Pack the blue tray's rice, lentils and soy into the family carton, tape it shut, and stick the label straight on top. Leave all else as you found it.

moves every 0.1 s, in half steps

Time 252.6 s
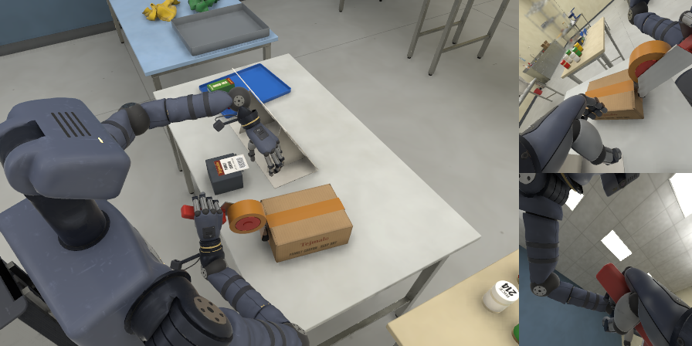C548 R451697404476475594518404479000t496519622i520536576m505531575r493522572l482524577e510715308 L496710442500600500428500570072t515497624i521410626m504410625r487409622l473409609e404666448

R504512500
hold
hold
R514490506498498496500
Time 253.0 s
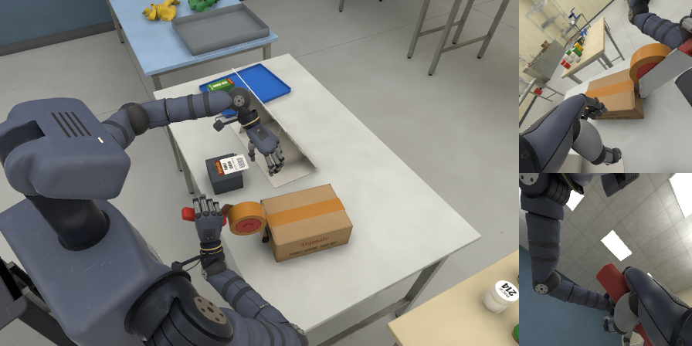C548 R451698404476475594518404479000t496519622i520536576m505531575r493522572l482524577e510715308 L497710442500600500429500570072t515497624i521410626m504410625r487409622l473409609e404666448

R528482509496498504500
R538474511496498510500
R544470511496500514500
R546466511494500514500
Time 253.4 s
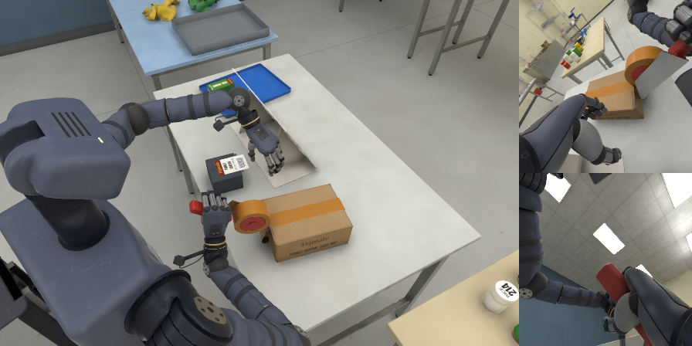C548 R458694406479475595531406483000t497519622i520536576m505531575r493522571l482524577e511715307 L497710442500600500428500570072t515497624i521410626m504410625r487409622l473409609e404666448

R544468511494498514500
R538472511496498510500
R528480507496500506500
R518488506
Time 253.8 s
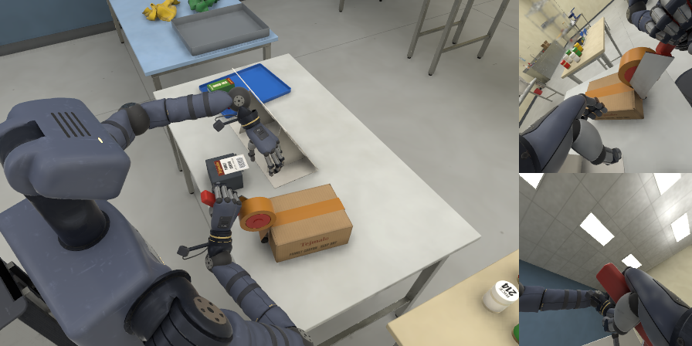C548 R465688408482477596544411487000t496518622i520536576m505531575r493522571l482523577e513714305 L497710442500600500428500570072t515497624i521410626m504410625r487409622l473409609e404666448

hold
hold
hold
R484492494
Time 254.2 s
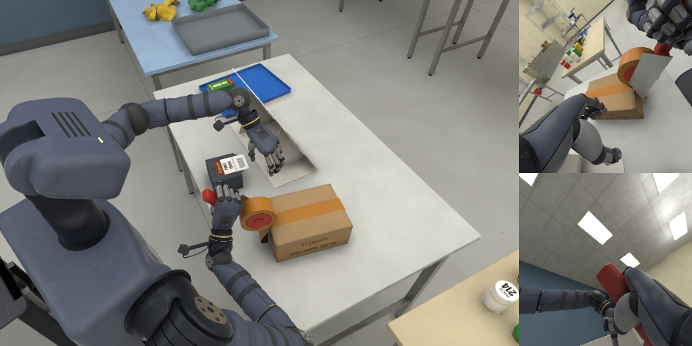C548 R465688408482477596545412487000t496518622i520536576m505531575r493522571l482523577e513714305 L497710442500600500428500570072t515497624i521410626m504410625r487409622l473409609e404666448

R464482487
R459464475500494496500
R469446463496490502500
R491430450494486508500
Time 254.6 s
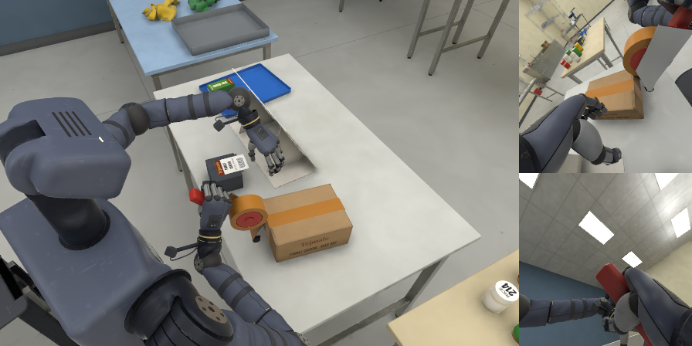C548 R458679402478478595547412491000t496518622i520536576m505531575r492522572l482523577e512715303 L497710442500600500429500570072t515497624i521410626m504410625r487409622l473409609e404666448

R513418444492484514500
R523414444492482516500
R521418446492482516500
R515432456494486512500
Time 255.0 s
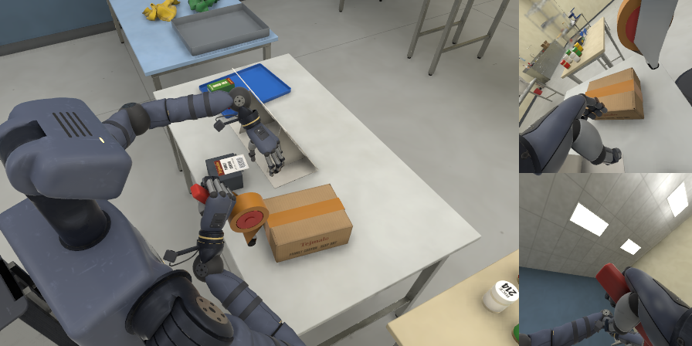C548 R462661390469479593559420502000t496519622i520536576m505531575r492522572l482523577e518712294 L497710442500600500429500570072t515497624i521410626m504410625r487409622l473409609e404666448

R509452468496490508500
R506474484
L500500500
hold
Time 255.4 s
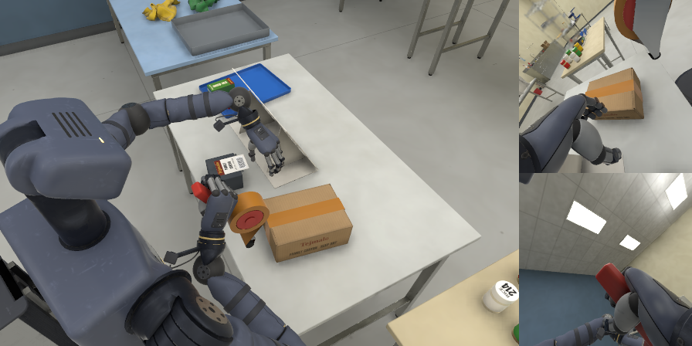C548 R463657387466479592562422505000t496519622i520536576m505531575r492522572l482523577e520711291 L497710442500600500428500570072t515497624i521410626m504410625r487409622l473409609e404666448

hold
B500500499
B500500490
B500500473
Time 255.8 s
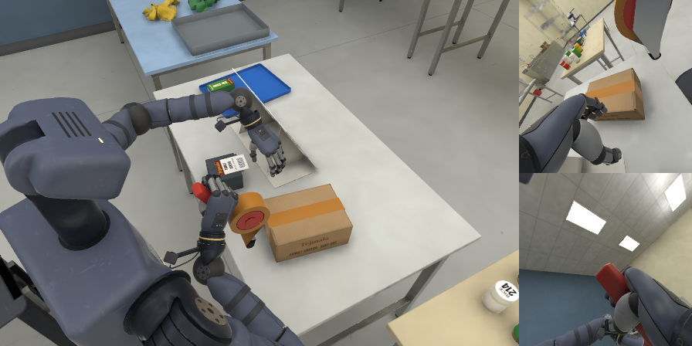C548 R464657386468479593562422504000t496519622i520536576m505531575r492522572l482523577e520711290 L499710440500600500430500571072t515497624i521410626m504410625r487409622l473409609e406666448

R502498498498500498500 L502500498 B500500456
L504500496 B500500444
L504498496 B500500439
B500500442
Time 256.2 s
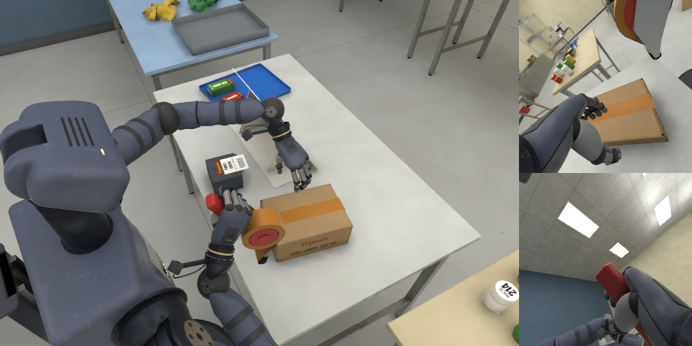C548 R476657377484480597562422493000t496519622i520536576m505531575r492522572l482523577e514711274 L519710424500600500443500582072t515497624i521410626m504410625r487409622l473409609e427666448

B500500451
B500500466
B500500484
L496500502
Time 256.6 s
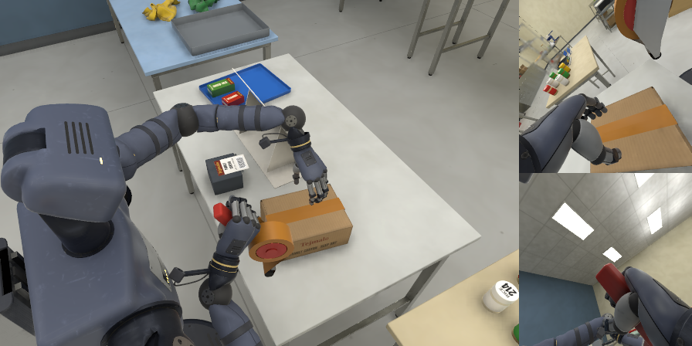C548 R480657371493480598561422488000t496519622i520536576m505531575r492522572l482523577e509711264 L528710415500600500450500587072t515497624i521410626m504410625r487409622l473409609e441666446

hold
hold
hold
hold
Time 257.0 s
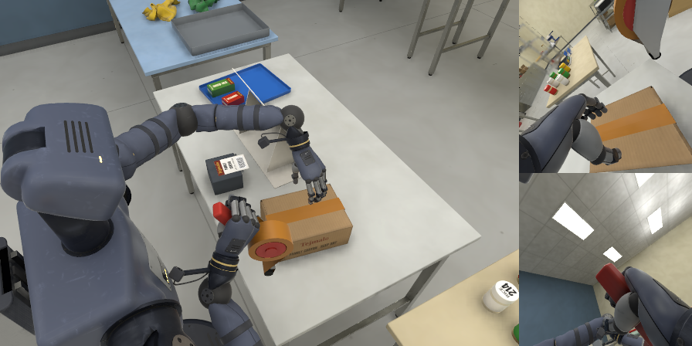C548 R480657372493480598561422488000t496519622i520536576m505531575r492522572l482523577e509711264 L527710415500600500450500587072t515497624i521410626m504410625r487409622l473409609e440666446

R516504516492504498500 L486500512502490502500t500493500i500505500m500507500r500507500l499505501
R535512533484510498500 L467500529502480506500i500510500m500511500r500511500l499505501
R557518547474514499500 L445498547502468512500i500510500m500505500r500505500l500503500
R579520550466514501500e534476513 L431496563504458518500t500495500i500503500m500505500r500505500
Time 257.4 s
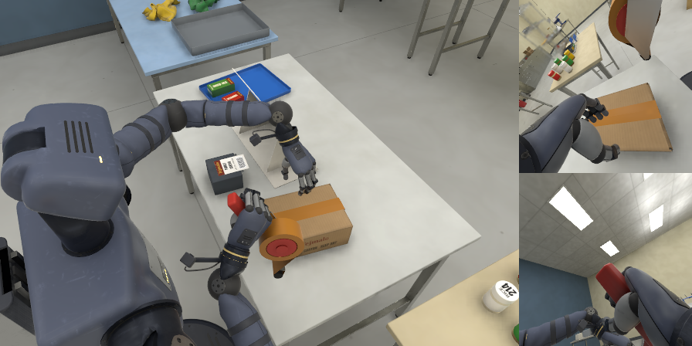C548 R490660380500493600561421494000t496519622i520536576m505531575r492522572l482523577e510710266 L518710423493600501435495576056t515490624i521420626m504418625r487417622l474417611e432665450

R599514532464508507500e556450489 L417492574506450522500i500500499m500501500l499501498
R612506506464500511500e567424459 L410490580508446524500t500488499i500505499m500505499
R616494478472492513500e564406425 L406490582511444528500t500498500i500502500m500501500l499500498
R613480458482486514500e548400405 L406492584509444530500t500491500i500506500m500503500l500500499
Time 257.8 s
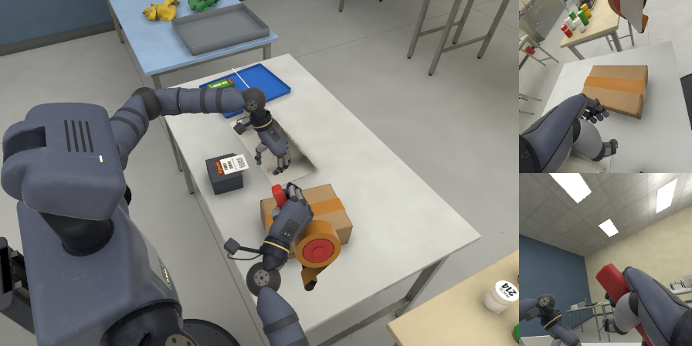C548 R514662380496514599568428512000t496519622i520536576m505531575r492522572l482523577e522696259 L498708441474596501413476542046t515483624i521422625m504421625r487420622l473418609e414659456

R609470446492484512500e522414402 L408494586509442532500t500504500i500498500m500499500
R601464440502484510500e496442412 L412500590511442532500t500504500m500499500
R591464442512488510500e477484436 L424510588511444532500
R583464446518490508500e457532467 L436518583511444530500
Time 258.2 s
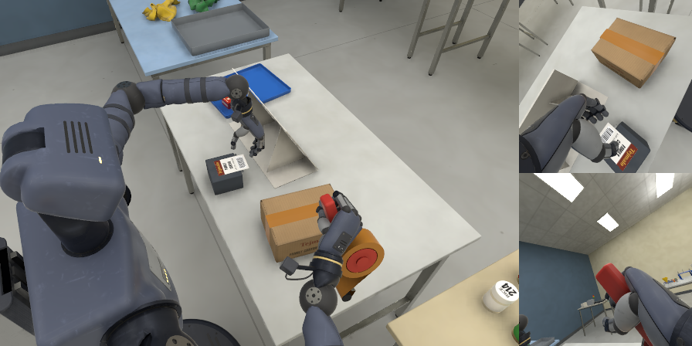C548 R535654368484507599573433516000t496519622i520536576m505531575r492522572l482523577e522685241 L479708460453588491412453500050t515485624i521421625m504421625r487420622l473419609e402654457

R571472453520494506500e436584503 L455528571508454524500
R563482459520498504500 L477534554506466518500
R559486461522502502500 L491540542506472514500
R553490463520504502500e426594584 L503544530504482508500
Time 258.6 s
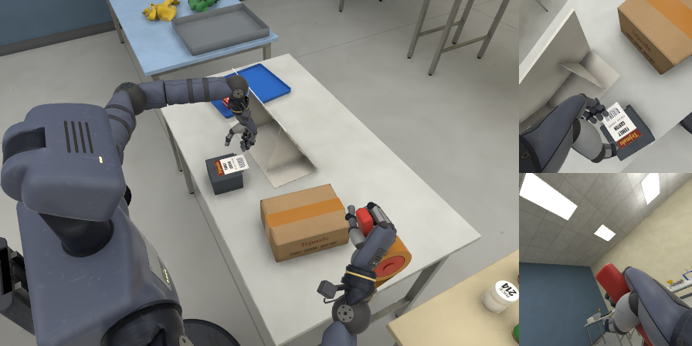C548 R549650358483490598575434506000t496519622i520536576m505531575r492522572l482523577e505709250 L474716471446582482422443475050t515486624i521420625m504421625r487420622l473419609e403655457

R541492469518504502500e453554563 L512550516502492504500
R524492482512502500500e477524536 L512536506
Re492508512 L506514500
L500500500
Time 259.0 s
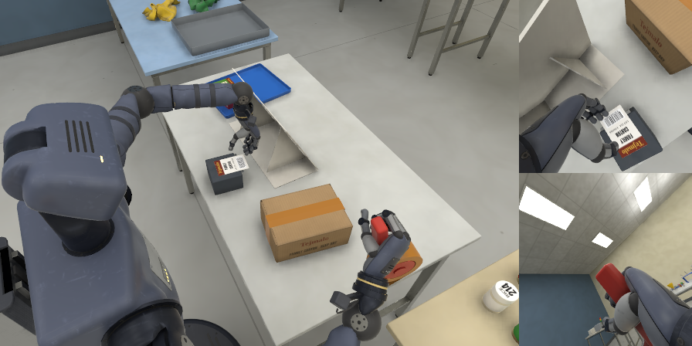C548 R554649355484483597576435501000t496519622i520536576m505531575r492522572l482523577e498716259 L476722472445582481423442474050t515486624i521420625m504421625r487420622l473419609e407658457

hold
R498496500
hold
hold
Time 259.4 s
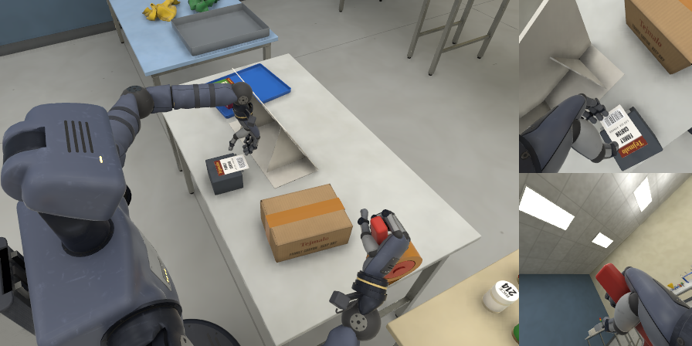C548 R553649355484483597576435501000t496519622i520536576m505531575r492522572l482523577e498716259 L476722473445582481423442474050t515486624i521420625m504421625r487420622l473419609e407658457

L502498500
hold
hold
L508520502
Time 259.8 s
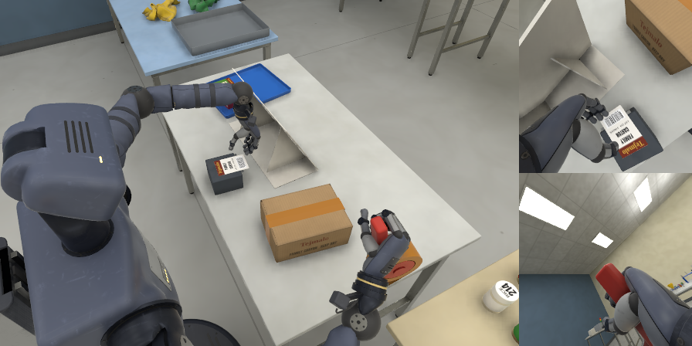C548 R553649355484483597576435501000t496519622i520536576m505531575r492522572l482523577e498716259 L476722473446582481423443474050t515486624i521420625m504421625r487420622l473419609e407658457

L516538504
L514544504
L506544504
L500540502
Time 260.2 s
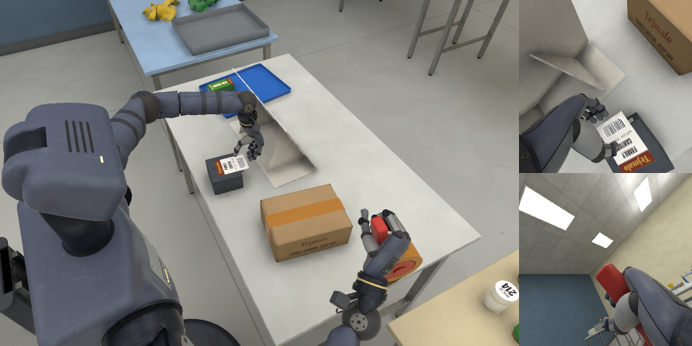C548 R554649355484483597576435501000t496519622i520536576m505531575r492522572l482523577e498716259 L479732474445582481423442474050t515486624i521420625m504421625r487420622l473419609e411661456

L498534500
L500520498
hold
hold
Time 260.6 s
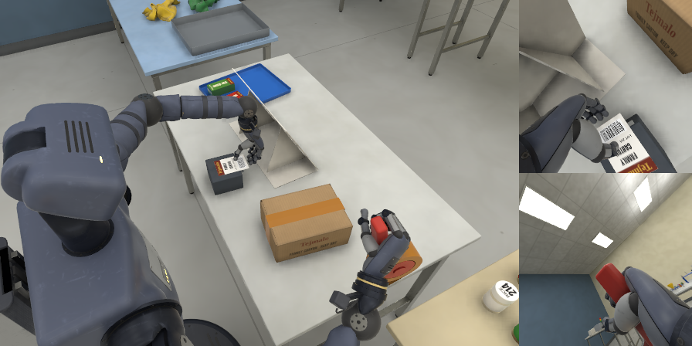C548 R553649355484483597576435501000t496519622i520536576m505531575r492522572l482523577e498716259 L479736473445582481423442474050t515486624i521420625m504421625r487420622l473419609e412664455

hold
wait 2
Lt500495500i500505500m500505500r500505500l500506500
hold
Lt500495500i500505500m500505500r500505500l499506500
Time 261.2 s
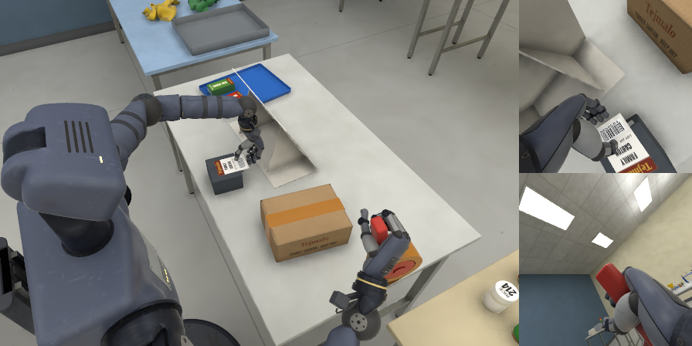C548 R553649355484483597576435501000t496519622i520536576m505531575r492522572l482523577e498716259 L479736473445582481423442474042t515482624i521425625m504425625r487424622l473424609e412663455

Lt500496500i500504500m500505500r500505500l499506500
Lt500497500i500504500m500505500r500505500l500506500
Lt500497500i500504500m500505500r500505500l500506500
Lt500497500i500504500m500505500r500505500l500505500
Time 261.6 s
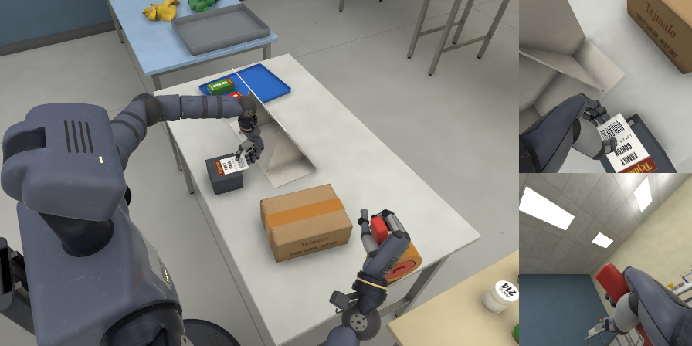C548 R553649355484483597576435501000t496519622i520536576m505531575r492522572l482523577e498716259 L479736473446582481423442474033t515478624i521430625m504431625r487430622l472431609e412663455

Lt500497500i500504500m500505500r500505500l500505500
Lt499496500i500504500m500505500r500505500l500505500
Li500504500m500505500r500505500l500505500
Lt500496500i500504500m500505500r500505500l500504500
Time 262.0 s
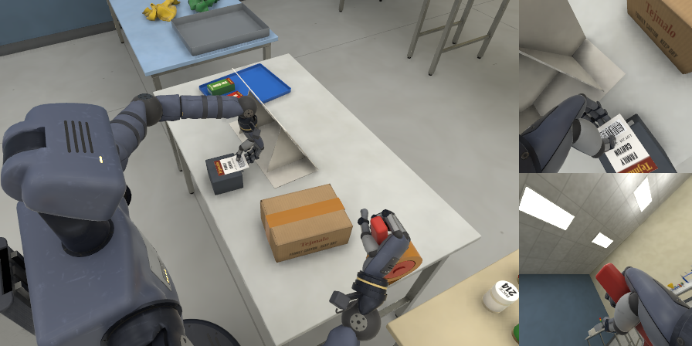C548 R553649355484483597576435501000t496519622i520536576m505531575r492522572l482523577e498716259 L479736473445582481423442474023t515474624i520435625m504438625r487437622l472437609e412663455

Lt500496500i501504500m500505500r500505500l500504500
Lt500496500i501504500m500505500r500505500l500504500
Lt500496500i500504500m500505500r500505500l500504500
Lt500496500i500504500m500505500r500505500l500504500
